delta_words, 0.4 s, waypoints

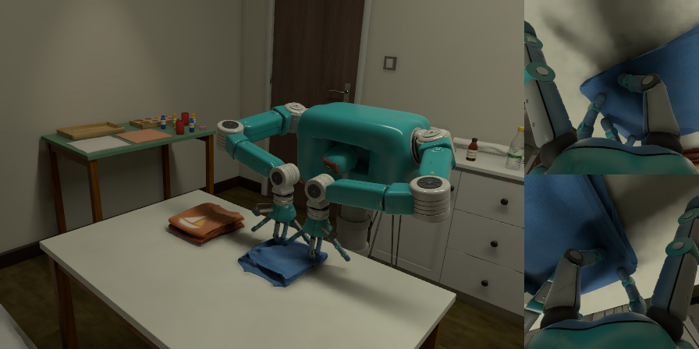R 79 632 1189, -1 100 -1, 41 1 91, 25, tips 0 -20 123, 96 0 109, 0 19 123, -96 0 109. L 178 632 1099, 0 100 0, -41 0 -91, 27, tips 0 20 123, 96 0 108, 0 -20 123, -96 0 108. Base. Camera 655, 1 33 94, 100 -3 0

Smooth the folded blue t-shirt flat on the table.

R down 8 away 1 tipaway 1 open 1t500500500i501500500m500502501r500500500 L down 8 tipaway 1 open 1t500500500i500500500m500500500r500500500 B500500501
